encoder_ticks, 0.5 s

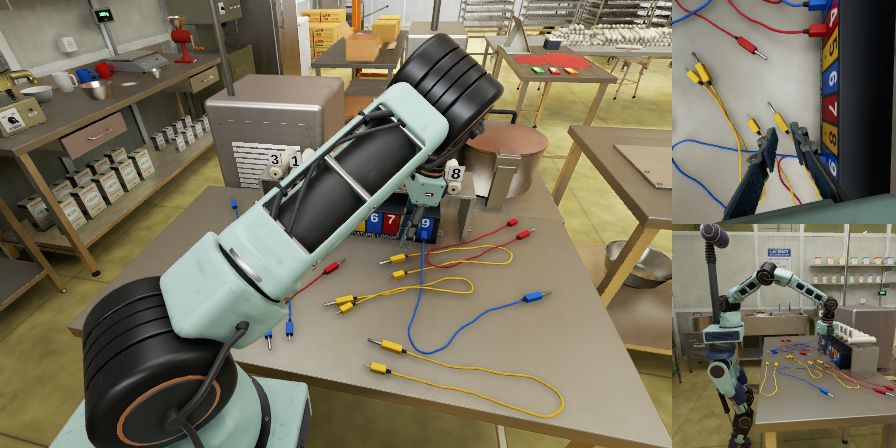R joints 49 60 38 72 -27 64 -112, 562 -243 928, -3 18 -98, 99 17 0, 25. Torso joints 425. Base. Camera -110 -181 1465, 79 13 -60, 14 -99 -3
2609,2734,2478,2866,1744,2772,775,25,425,0,0,2048

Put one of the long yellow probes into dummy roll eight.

2602,2736,2498,2884,1690,2783,626,25,425,0,0,2048
